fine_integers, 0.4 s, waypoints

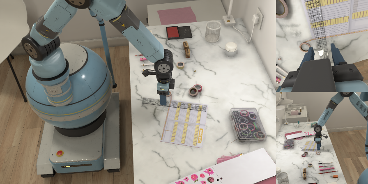R 392 561 44, 0 0 -100, 96 -28 0, 54. Camera 1386 479 1146, -69 -3 -73, 4 100 -8
39209,56099,4379,-25088,-18902,3,5387

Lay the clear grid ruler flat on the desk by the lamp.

39150,56422,1387,-25082,-18911,-4,5387
